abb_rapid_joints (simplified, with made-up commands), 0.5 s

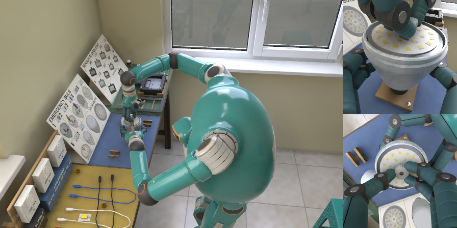R joints 67 62 -54 106 -98 95 169, 447 -235 149, 1 -1 -100, 39 92 0, 12, tips 0 -15 145, 12 15 147, -12 14 147. L joints 53 15 -66 82 -140 12 -83, 450 -231 84, 33 -91 -27, -94 -34 0, 70, tips 0 48 145, 12 -41 147, -12 -38 147. Torso joints 484. Base. Camera 25 1084 1244, 13 -77 -62, -99 -15 -2
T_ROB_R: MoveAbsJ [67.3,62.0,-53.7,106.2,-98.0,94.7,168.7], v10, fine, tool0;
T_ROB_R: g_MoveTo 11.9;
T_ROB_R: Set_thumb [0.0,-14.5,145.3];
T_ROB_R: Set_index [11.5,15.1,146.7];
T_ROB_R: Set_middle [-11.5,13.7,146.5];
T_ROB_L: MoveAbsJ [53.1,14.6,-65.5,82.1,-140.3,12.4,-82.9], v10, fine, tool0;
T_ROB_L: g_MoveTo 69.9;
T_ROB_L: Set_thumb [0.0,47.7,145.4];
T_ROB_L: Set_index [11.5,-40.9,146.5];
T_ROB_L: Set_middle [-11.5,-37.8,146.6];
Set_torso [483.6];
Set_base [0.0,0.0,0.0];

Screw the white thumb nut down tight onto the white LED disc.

T_ROB_R: MoveAbsJ [67.7,62.2,-54.4,106.4,-98.1,94.2,152.2], v10, fine, tool0;
T_ROB_R: g_MoveTo 18.9;
T_ROB_R: Set_thumb [0.0,-18.5,145.4];
T_ROB_R: Set_index [11.5,19.3,146.9];
T_ROB_R: Set_middle [-11.5,17.7,146.7];
T_ROB_L: MoveAbsJ [53.0,14.6,-65.5,82.2,-140.4,12.4,-82.8], v10, fine, tool0;
T_ROB_L: g_MoveTo 55.0;
T_ROB_L: Set_thumb [0.0,30.1,143.8];
T_ROB_L: Set_index [11.5,-24.3,143.8];
T_ROB_L: Set_middle [-11.5,-26.6,144.7];
